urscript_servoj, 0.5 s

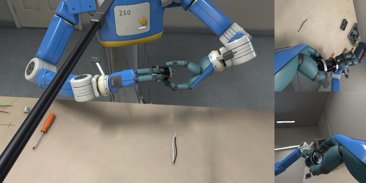R joints 26 41 -19 108 129 -35 -17, 531 -39 266, -16 96 -21, 73 26 63, 58, tips 15 10 125, 21 83 125, 4 83 125. L joints 50 41 -26 93 112 -82 105, 527 10 255, -44 -89 8, -26 22 94, 38, tips 15 -19 124, 21 -72 125, 4 -73 126. Torso joints 647. Base. Camera 1057 -235 742, -69 19 -70, 27 96 0
servoj([0.4593, 0.7151, -0.3284, 1.8809, 2.2579, -0.6103, -0.3015]) # right
rq_move(101) # right
set_thumb([0.015, 0.010, 0.125]) # right
set_index([0.021, 0.083, 0.125]) # right
set_middle([0.004, 0.083, 0.125]) # right
servoj([0.8690, 0.7099, -0.4562, 1.6248, 1.9572, -1.4354, 1.8282]) # left
rq_move(154) # left
set_thumb([0.015, -0.019, 0.124]) # left
set_index([0.021, -0.072, 0.125]) # left
set_middle([0.004, -0.073, 0.126]) # left
set_torso([0.647])
set_base([0.000, 0.000, 0.0000])

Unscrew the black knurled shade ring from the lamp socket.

servoj([1.0723, 1.3413, -1.1204, 2.1110, 2.1567, -0.1137, 0.8506]) # right
set_index([0.021, 0.084, 0.125]) # right
servoj([0.8325, 0.7829, -0.4378, 1.8247, 1.7330, -1.2835, 1.7616]) # left
rq_move(193) # left
set_thumb([0.017, -0.048, 0.116]) # left
set_index([0.021, -0.054, 0.120]) # left
set_middle([0.005, -0.062, 0.122]) # left
set_base([0.000, 0.000, -0.0002])
